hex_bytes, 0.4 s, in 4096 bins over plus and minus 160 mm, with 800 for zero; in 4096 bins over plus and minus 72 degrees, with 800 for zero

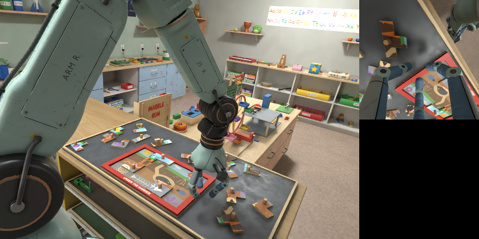R 104 437 539, -2 100 0, -96 -2 30, 35, tips 0 -26 146, 22 12 146, -22 13 146. Base. Camera 511, 3 39 92, 100 -8 0

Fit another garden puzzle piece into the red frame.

88E4078277FE7F1876C0F800800800800800800800800800800800800
